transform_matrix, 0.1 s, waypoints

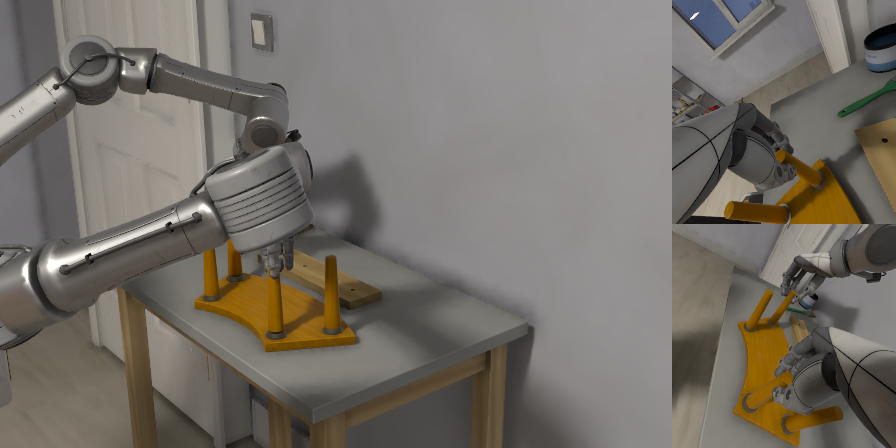R 574 -124 147, 0 0 -100, 48 88 0, 12, tips 17 40 133, 26 69 135, 6 68 134, -11 66 132. L 650 142 148, 1 1 -100, 33 -94 0, 13, tips 17 -38 134, 25 -67 136, 7 -67 135, -11 -62 132. Base. Camera -197 -1369 745, 55 76 -34, 81 -59 -2
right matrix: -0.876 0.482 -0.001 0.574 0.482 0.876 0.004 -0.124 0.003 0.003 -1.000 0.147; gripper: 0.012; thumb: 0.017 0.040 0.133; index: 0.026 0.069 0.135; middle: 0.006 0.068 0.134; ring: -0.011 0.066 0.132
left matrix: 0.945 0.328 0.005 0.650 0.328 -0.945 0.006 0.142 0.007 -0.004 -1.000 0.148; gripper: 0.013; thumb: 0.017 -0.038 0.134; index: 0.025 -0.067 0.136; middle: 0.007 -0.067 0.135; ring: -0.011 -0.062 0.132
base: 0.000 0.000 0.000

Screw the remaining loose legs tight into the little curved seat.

right matrix: -0.826 0.564 -0.002 0.574 0.564 0.826 0.005 -0.123 0.004 0.003 -1.000 0.147; gripper: 0.000; thumb: 0.018 0.058 0.127; index: 0.024 0.059 0.132; middle: 0.006 0.066 0.133; ring: -0.011 0.065 0.132
left matrix: 0.973 0.232 0.005 0.650 0.231 -0.973 0.006 0.143 0.006 -0.005 -1.000 0.148; gripper: 0.001; thumb: 0.018 -0.056 0.127; index: 0.023 -0.055 0.132; middle: 0.007 -0.062 0.133
base: 0.000 0.000 -0.001
